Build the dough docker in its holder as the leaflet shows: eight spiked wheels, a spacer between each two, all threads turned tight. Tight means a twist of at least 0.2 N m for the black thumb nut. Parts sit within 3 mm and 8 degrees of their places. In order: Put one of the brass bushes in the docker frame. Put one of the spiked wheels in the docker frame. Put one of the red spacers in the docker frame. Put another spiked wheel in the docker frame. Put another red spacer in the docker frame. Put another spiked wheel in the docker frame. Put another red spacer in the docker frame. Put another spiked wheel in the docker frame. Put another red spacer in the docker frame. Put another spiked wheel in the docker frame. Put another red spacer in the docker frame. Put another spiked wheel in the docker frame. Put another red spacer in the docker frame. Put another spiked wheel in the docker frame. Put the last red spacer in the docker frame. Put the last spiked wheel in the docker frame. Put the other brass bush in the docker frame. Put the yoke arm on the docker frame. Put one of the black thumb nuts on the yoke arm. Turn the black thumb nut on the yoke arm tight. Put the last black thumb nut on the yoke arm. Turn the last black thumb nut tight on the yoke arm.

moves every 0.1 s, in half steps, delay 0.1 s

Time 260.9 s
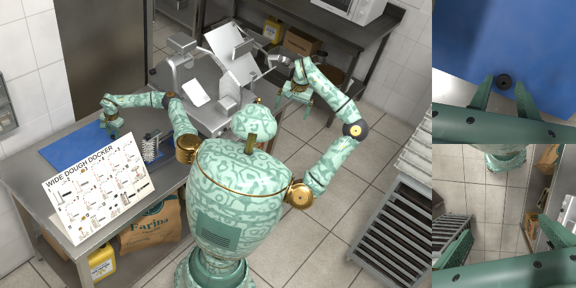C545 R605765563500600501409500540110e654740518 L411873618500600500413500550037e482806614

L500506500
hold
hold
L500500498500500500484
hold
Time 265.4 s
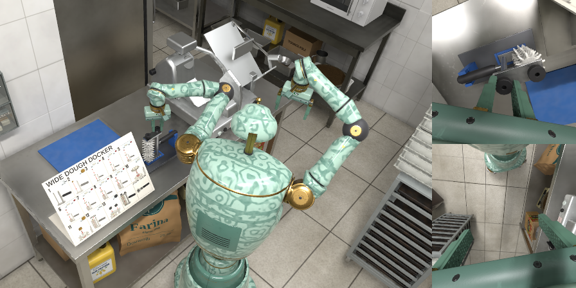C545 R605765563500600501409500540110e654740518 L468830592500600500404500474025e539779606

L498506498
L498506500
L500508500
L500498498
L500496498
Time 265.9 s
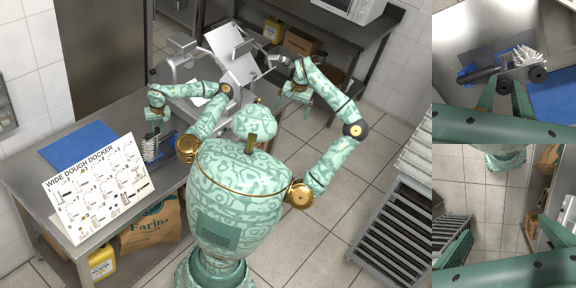C545 R606765563500600501409499540110e654740518 L468832592500600500404500474024e539779606

hold
hold
hold
hold
L500498498500536500490
L500500500500574500500
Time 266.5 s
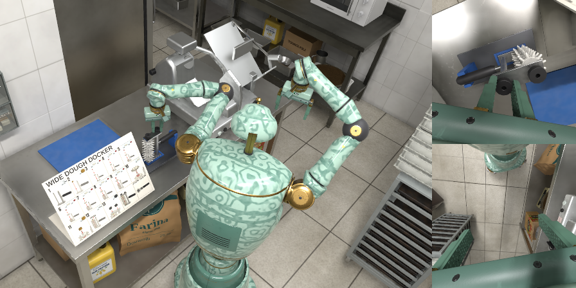C545 R606765563500600501409499540110e654740518 L468831592500600500402500482024e539779606

L500500500500598500500
L500500498500608500500
L500500498500614500500
L500500500500614500500
L500500500500614502500
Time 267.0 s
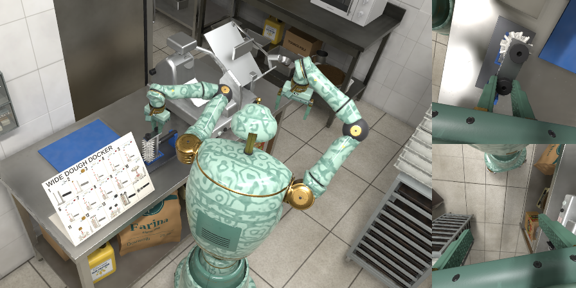C545 R605765563500600501409500540110e654740518 L468831592501600500437500577024e538784608

L500498498500612502500
L500498498500606502500
L498498500500590502500
L498498500500556502500
hold
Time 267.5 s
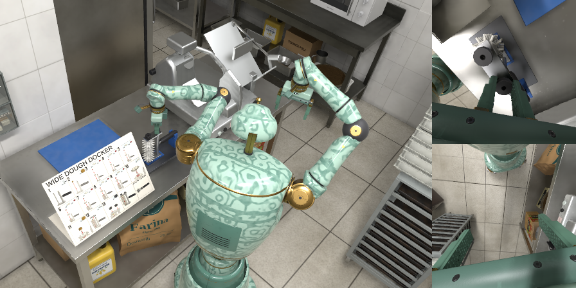C545 R605765563500600501409500540110e654740518 L468832592501600500505500600024e537789610

L500498498500504502500
hold
hold
L498498500500500500511
hold
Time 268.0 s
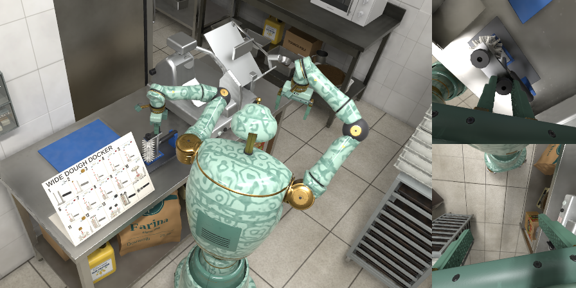C545 R606765563500600501409500540110e654740518 L468831592501600500506500600035e537789610

L500498498
hold
L500498498500494500500
L500500500500466500500
L500500500500434500500
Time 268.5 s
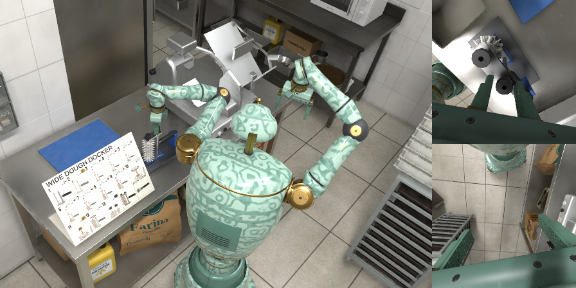C545 R605765563500600501409500540110e654740518 L468831592500600500490500599035e537788609

L500500500500410500500
L500498498500398500500
L500498498500394500500
L500498498500394500500
L500500500500394500500
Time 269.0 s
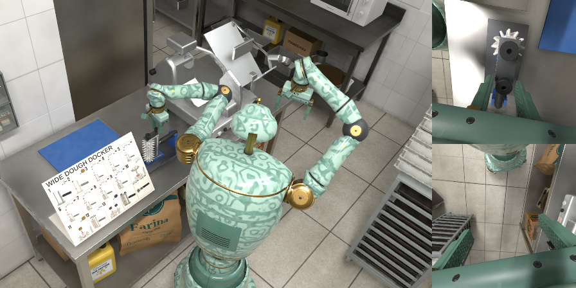C545 R605765563500600501409500540110e654740518 L468831592500600500415500552035e538783607

L500500500500394500500
L500498500502394500500
L500498498502392500500
L500500498500392500500
L500500498500394498500
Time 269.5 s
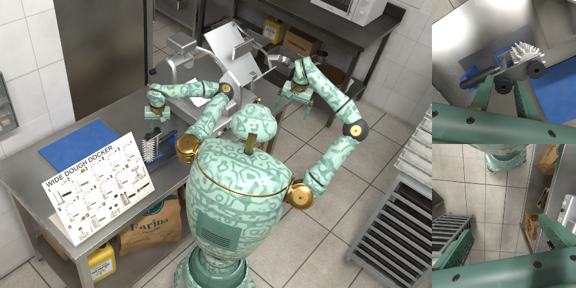C545 R605765563500600501409500540110e654740518 L468831592500600500405500468035e539778606

L500498500502394500500
L500498500500394500500
L500500498500394500500
L500500500502394500500
L500500500502392500500
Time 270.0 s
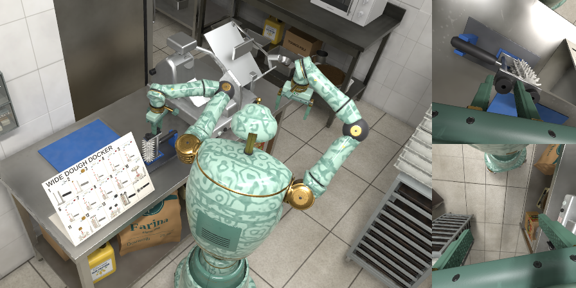C545 R605765563500600501409500540110e654740518 L468831592500600500481500402035e540775604

L500498498500392500500
L500498498500394498500
L500498500502394500500
L500500500502394500500
L500500498500394500500
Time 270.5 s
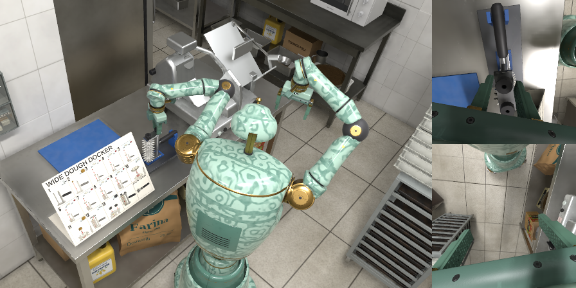C545 R605765563500600501409500540110e654740518 L468831592500600500562500422035e540772603

L500500498500394500500
L500498500500394500500
L500498500502394500500
L500498498502394500500
L500500498500402500500
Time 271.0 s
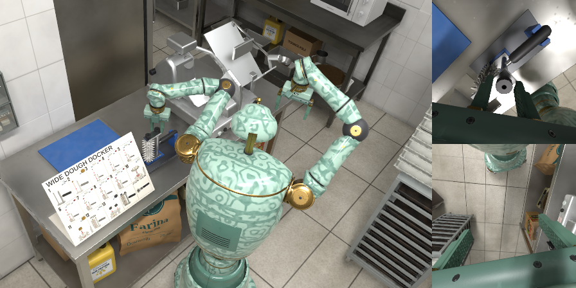C545 R606765563500600501409500540110e654740518 L468831592500600500599500515035e539770602

L500500500500416500500
L500500500500448500500
hold
L498498498500496500500
L498498498500500500479
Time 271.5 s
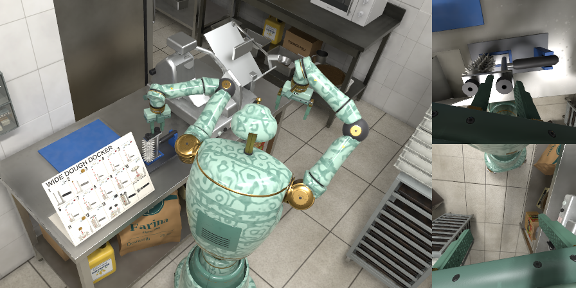C545 R606765563500600501409500540110e654740518 L468831592500600500589500545035e539770602

hold
L500500500
hold
hold
hold
L500500498500506500500
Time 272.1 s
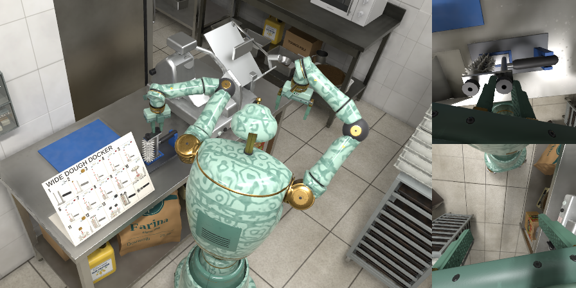C545 R606765563500600501409499540110e654740518 L468831592500600500589500545025e539770602

L500500498500534500500
L500500498500568500500
L500500498500592500500
L500500498500602500500
L500500498500606500500
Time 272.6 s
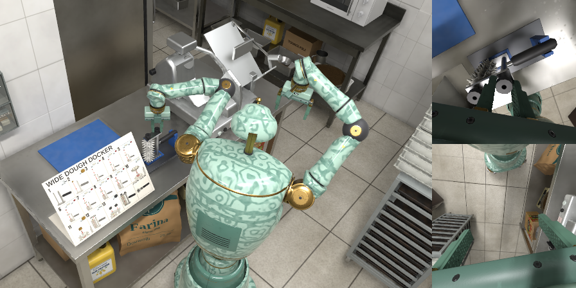C545 R605765563500600501409500540110e654740518 L468831592500600500600500495025e539771602

L500500498498608500500
L500500500498608500500
L500500500500608500500
L500500498500608500500
L500500498500608500500
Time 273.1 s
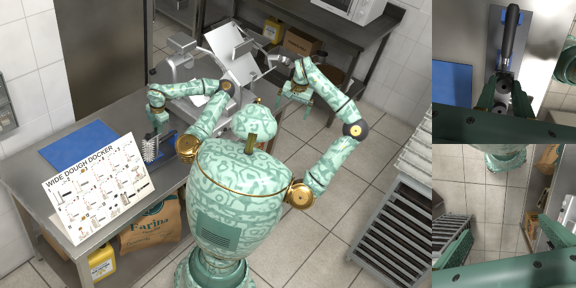C545 R605765563500600501409500540110e654740518 L468831592500600500553500415025e539773603

L500500498498608500500
L500500498498608500500
L500500498500608500500
L500500498500608500500
L500500498498608500500
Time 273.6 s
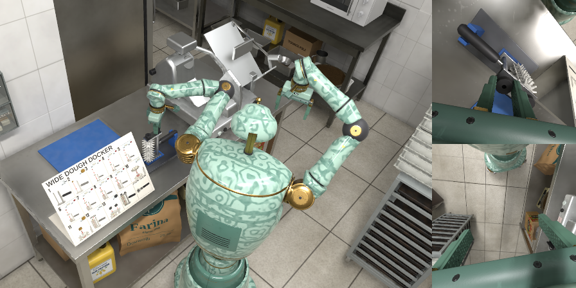C545 R606765563500600501409500540110e654740518 L468831592500600501459501409025e539776604

L500500498498608500500
L500500498500606500500
L500500498500608502500
L498500498500608502500
L498500498498608500500
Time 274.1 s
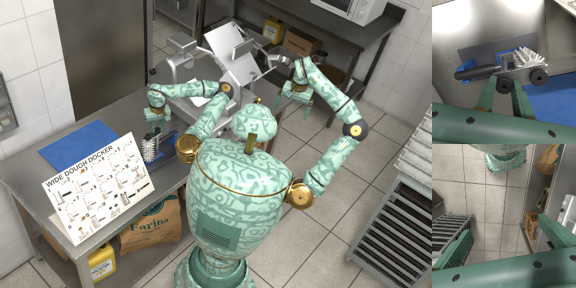C545 R606765563500600501409500540110e654740518 L468831592500600500402500482025e539779606

L498500498498608502500
L500498498500608502500
L500498498500608502500
L498500498500608502500
L498500498500608502500
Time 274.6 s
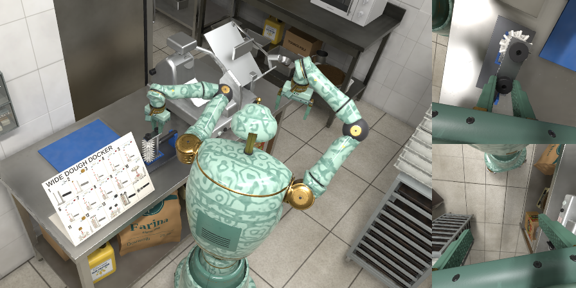C545 R606765563500600501409499540110e654740518 L468832592501600500437500578025e538784608

L498500498500606502500
L498498498500598502500
L498498498500586502500
L498498498500552500500
L498498498500520500500
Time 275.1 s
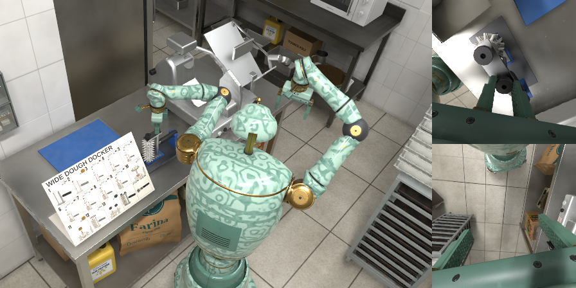C545 R606765563500600501409500540110e654740518 L468832592500600500508500600025e537788609

hold
hold
L500498498500498500510
hold
hold
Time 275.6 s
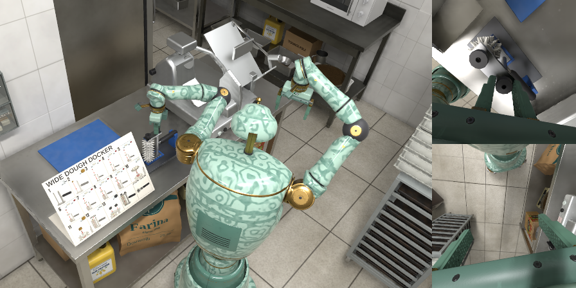C545 R605765563500600501409500540110e654740518 L468831592500600500511500599035e537788609

hold
L500500500500494502500
L500500500500466500500
L500500500500432500500
L498500498502408500500
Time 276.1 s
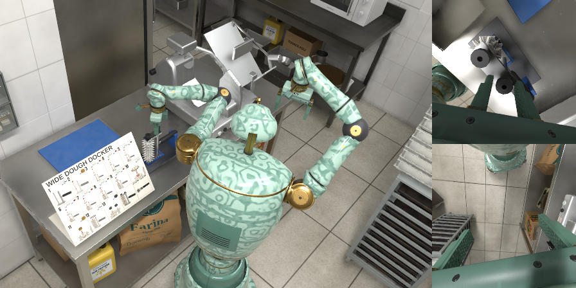C545 R606765563500600501409500540110e654740518 L468832592500600500495500600035e538787609

L500500498502396500500
L500498498500390500500
L500498498500390500500
L500498500500392500500
L500500500500392500500
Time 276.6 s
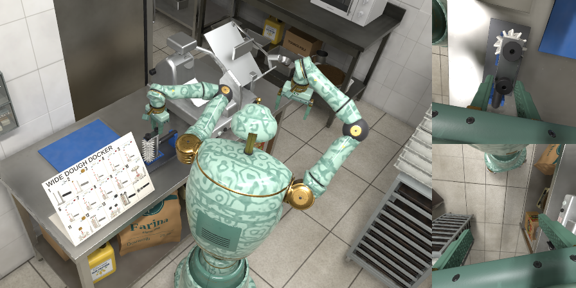C545 R606765563500600501409500540110e654740518 L468831592500600500416500554035e539782607

L500500500500390498500
L500500498502390500500
L500498498502390500500
L500498498500392500500
L500500500500392500500
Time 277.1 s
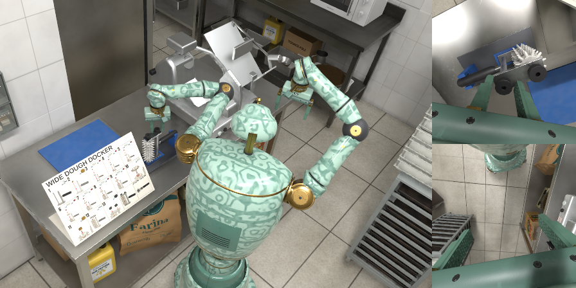C545 R606765563500600501409500540110e654740518 L468831592500600500408500460035e539777605

L500500500500390500500
L500498500502390500500
L500498498502392500500
L500500498502392500500
L500500500502390498500
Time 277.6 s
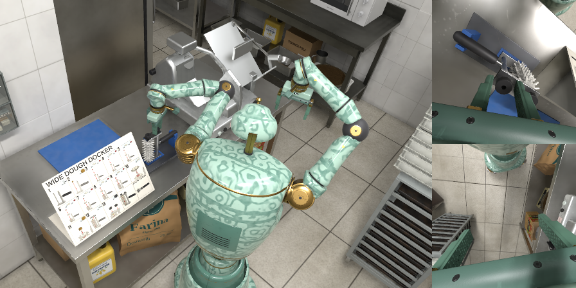C545 R605765563500600501409500540110e654740518 L468832592500600500483500402035e540774604

L500500500500390498500
L498498498500390500500
L500498498500392500500
L500500500502392500500
L500500500500390500500
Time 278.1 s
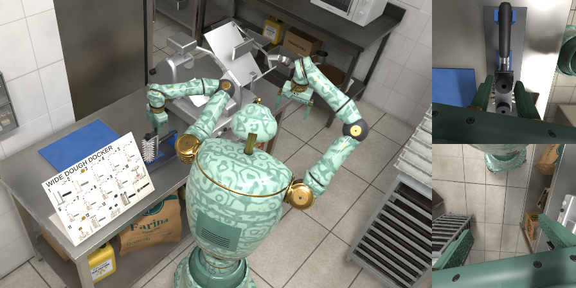C545 R606765563500600501409500540110e654740518 L468832592500600500572500431035e539772603

L500500500500390500500
L500498500500392500500
L500498498500392500500
L500498498500390500500
L500500498502392500500
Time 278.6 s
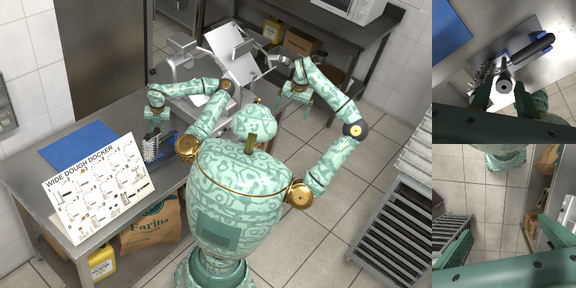C545 R606765563500600501409500540110e654740518 L468832592500600500597500522035e539770602

L500500500502400500500
L500500500500412500500
L500500500498446500500
hold
L500498498500498500500
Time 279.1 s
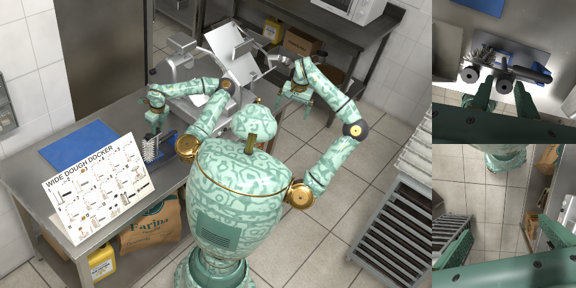C545 R606765563500600501409500540110e654740518 L468832592500600500559500581035e539769601

L500498498500500500478
hold
hold
hold
L498500498500506500500
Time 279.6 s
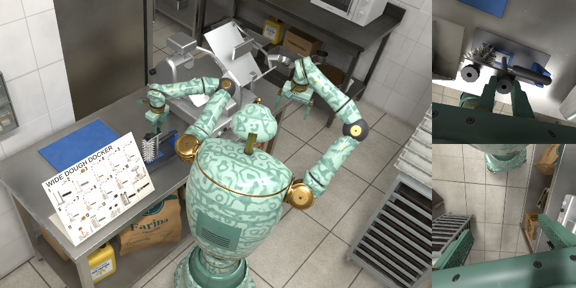C545 R606765563500600501409500540110e654740518 L468832592500600500559500580024e540769601

L498500498500536500500
L498500498500570500500
L498500498500592500500
L500500498500604500500
L500500498500608500500
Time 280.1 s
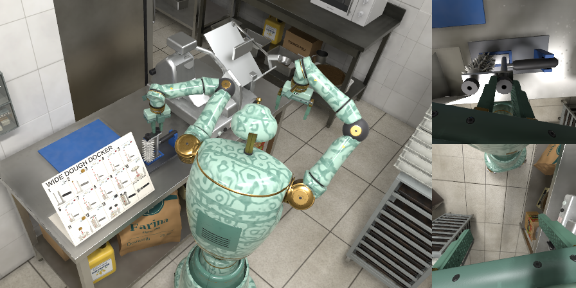C545 R606765563500600501409499540110e654740518 L468832592500600500595500532024e539770602

L500500498500610500500
L500500498500610500500
L500500498500610500500
L500500498500608500500
L500500500500608500500
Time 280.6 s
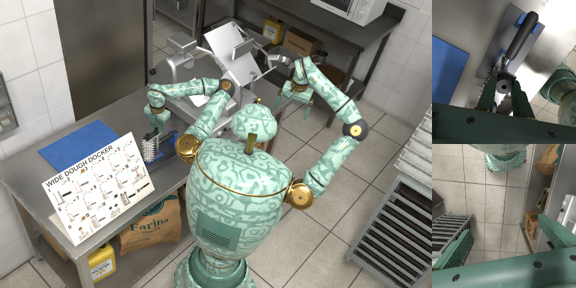C545 R605765563500600501409500540110e654740518 L468832592500600500572500431024e539772603

L500500500498610500500
L500500498498610500500
L500500498500610500500
L500500498500608500500
L500500498500608502500
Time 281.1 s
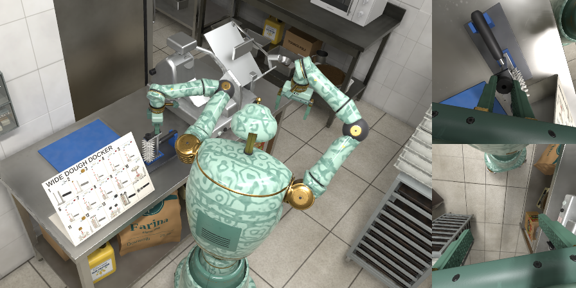C545 R605765563500600501409500540110e654740518 L468832592500600500483500402024e539774604

L500500498500610502500
L500500498498610500500
L498500500498610500500
L498500498500608500500
L500500498500608500500
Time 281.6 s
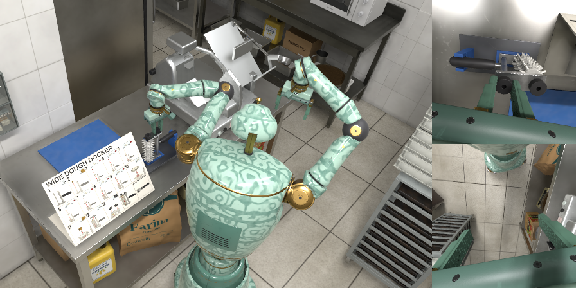C545 R606765563500600501409500540110e654740518 L468832592501600500413501451024e539777605

L500500498500610502500
L500500498500610502500
L500500498500610500500
L498500498500608500500
L498500498500608500500
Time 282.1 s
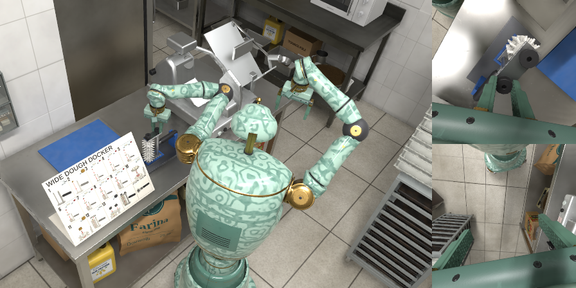C545 R606765563500600501409499540110e654740518 L468832592500600500411500546024e539782607

L500500498500610502500
L500500498500610502500
L498500498500608500500
L498500498500600500500
L498500498500586502500
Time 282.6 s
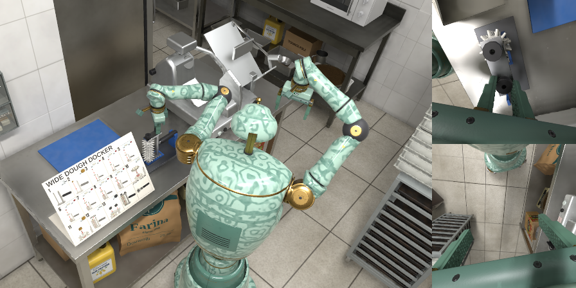C545 R606765563500600501409499540110e654740518 L468832592501600500487500599024e537787609

L498500498500554502500
hold
hold
hold
L498500498500500500511
hold
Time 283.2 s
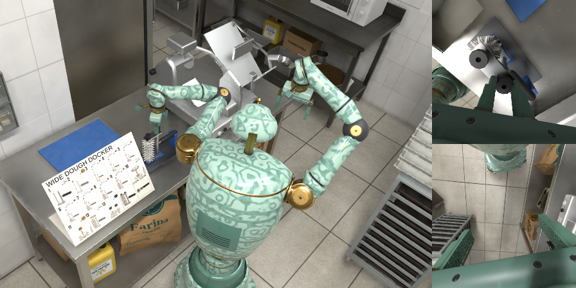C545 R606765563500600501409499540110e654740518 L468832592501600500511500599034e537788609

hold
hold
L502498500500480502500
L500498500500446502500
L500500500502418500500
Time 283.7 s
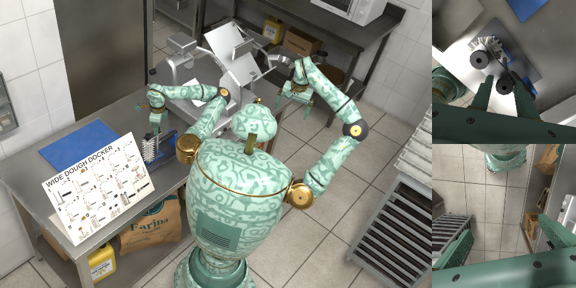C545 R605765563500600501409500540110e654740518 L468832592500600500501500600035e538787609

L500500498502400500500
L500500498500394500500
L500498498500392498500
L500498500500390500500
L500500500500390500500
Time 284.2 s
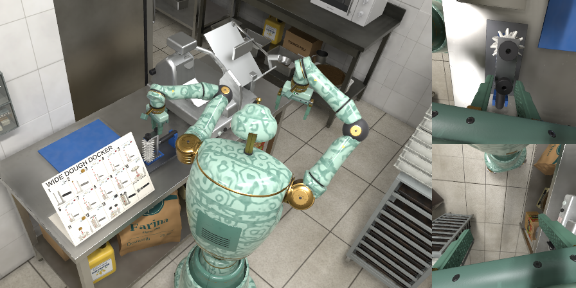C545 R605765563500600501409500540110e654740518 L468832592500600500416500554035e539782607

L500500500500390500500
L500498498502392500500
L500498498502392500500
L500500498500390500500
L500500500500390500500
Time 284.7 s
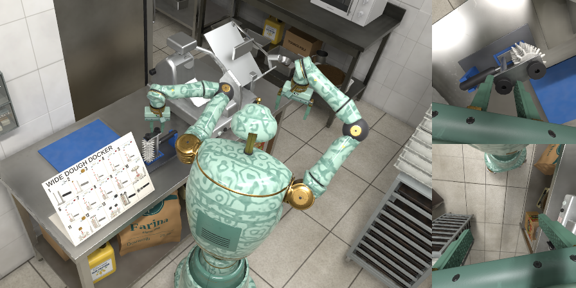C545 R605765563500600501409500540110e654740518 L468832592500600500405500469035e539778605

L500500500502392500500
L500500498502392500500
L500500498502390498500
L500498500500390498500
L500498500500390500500
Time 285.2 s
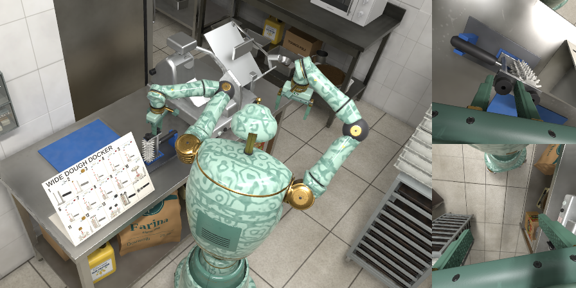C545 R605765563500600501409500540110e654740518 L468832592500600500483500401035e539774604

L500498500500392500500
L500500498502392500500
L500500498502390500500
L500500498500390500500
L500498500500390500500
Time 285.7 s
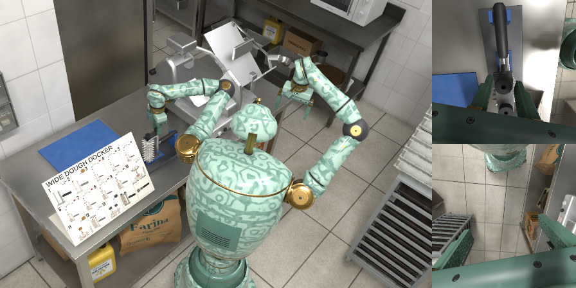C545 R605765563500600501409500540110e654740518 L468832592500600500573500432035e539772603

L500498500500392500500
L500500500502392500500
L498500498502390500500
L498500498500390500500
L500500498500390500500
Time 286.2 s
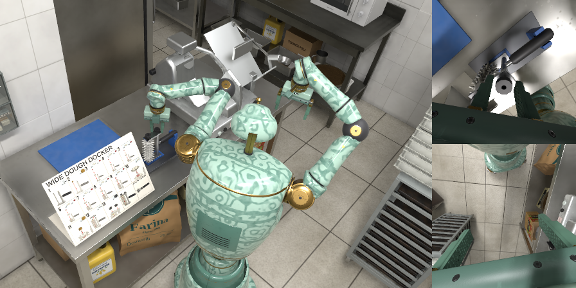C545 R606765563500600501409500540110e654740518 L468832592500600500599500514035e539770602

L500500500500396500500
L500498500500404500500
L500498500500430500500
L500498500500466500500
L500500498500490500500
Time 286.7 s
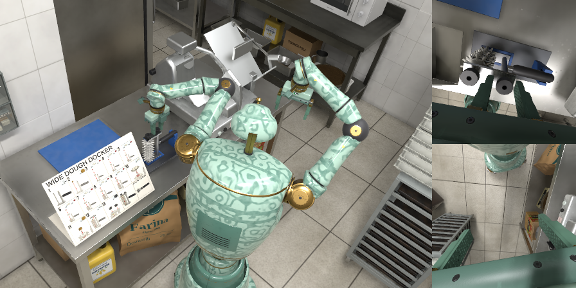C545 R605765563500600501409500540110e654740518 L468832592500600500559500581035e539769601

hold
L500500498500500500479
hold
hold
hold
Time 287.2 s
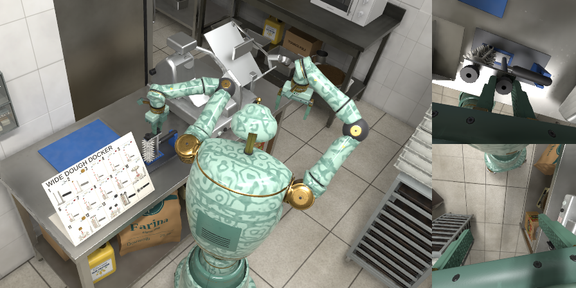C545 R606765563500600501409500540110e654740518 L468832592500600500559500581025e539769601

L500498498500520500500
L500498498500554500500
L500498498500582500500
L500498498500598500500
L500498498500606500500
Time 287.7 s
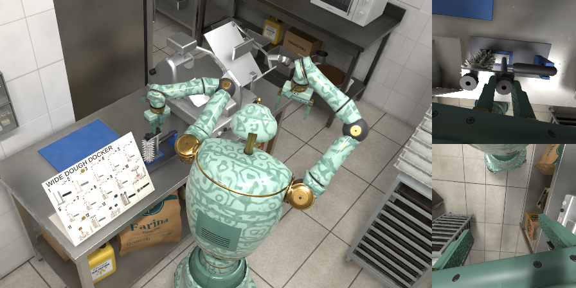C545 R605765563500600501409500540110e654740518 L468832592500600500587500550025e540770602

L500498498500610500500
L500498498500610500500
L500498498500610500500
L500498498500610500500
L500498498498610500500
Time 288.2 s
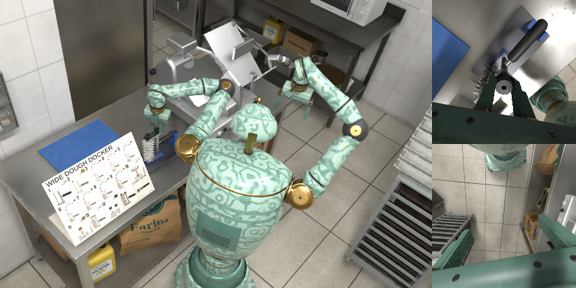C545 R605765563500600501409500540110e654740518 L468832592500600500589500455025e539772603

L500498498498608500500
L500498498500608500500
L500498498500610500500
L500498498500610500500
L500498498498610500500
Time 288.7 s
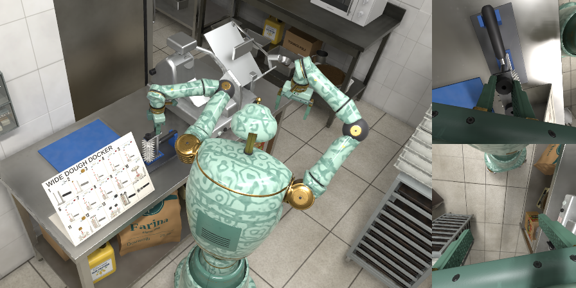C545 R605765563500600501409500540110e654740518 L468832592500600500512500401025e539774604

L500498498498610500500
L500498498500610500500
L500498498500608500500
L500498498498608502500
L500498498498610502500
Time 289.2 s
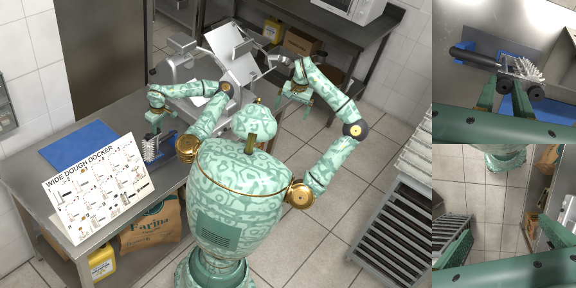C545 R605765563500600501409500540110e654740518 L468832592500600500424501435025e539777605

L500498498500610500500
L498498498500610500500
L498498498498610502500
L500498498500610502500
L500498498500608502500
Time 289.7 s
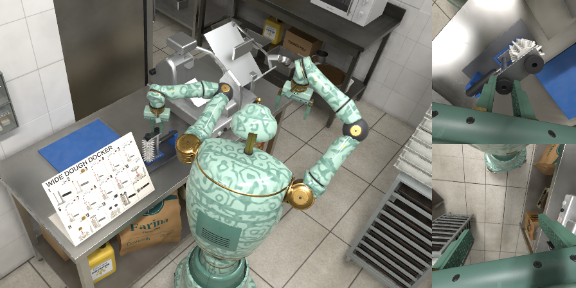C545 R606765563500600501409500540110e654740518 L468832592500600500407500537025e539781607

L500498498500608502500
L498498498500610502500
L498498498500610502500
L498498498500604502500
L498498498500596502500
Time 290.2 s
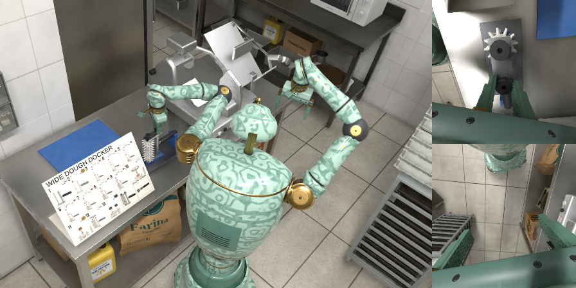C545 R606765563500600501409500540110e654740518 L468832592501600500479500598025e538786609

L498498498500572502500
L500498498500536502500
hold
hold
hold
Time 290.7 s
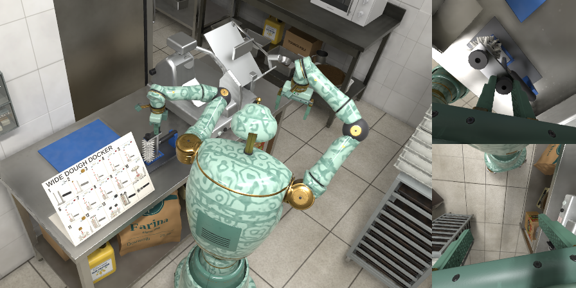C545 R605765563500600501409500540110e654740518 L468832592500600500511500599025e537789609

L498498498500500500510
hold
hold
L500500500
L502500500500480500500
